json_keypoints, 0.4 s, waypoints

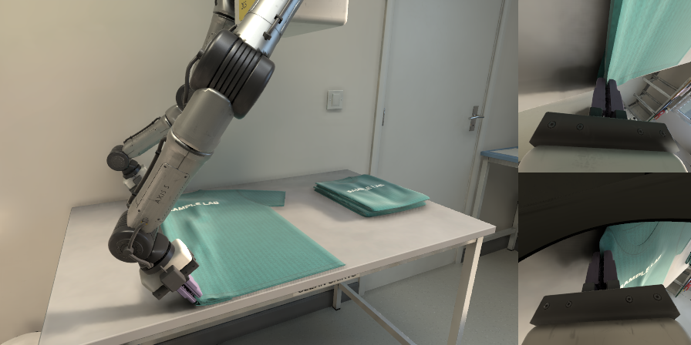R 339 -370 33, -54 0 -84, -84 0 54, 4. L 339 255 33, -55 0 -84, -84 0 55, 4. Base. Camera 451 831 449, -40 -87 -28, -91 41 0
{"right": {"points": [404.4, -370.8, 133.8, 349.1, -370.3, 26.6, 329.0, -370.3, 39.7]}, "left": {"points": [404.5, 255.1, 133.2, 328.6, 254.7, 39.4, 348.9, 254.7, 26.2]}, "base": [0.0, 0.0, 0.000]}

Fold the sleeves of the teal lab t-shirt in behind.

{"right": {"points": [417.8, -370.6, 121.5, 357.4, -370.8, 17.3, 341.0, -370.7, 28.7]}, "left": {"points": [418.3, 254.6, 120.7, 341.1, 254.2, 28.3, 357.4, 254.3, 16.8]}, "base": [-0.1, 0.0, 0.000]}
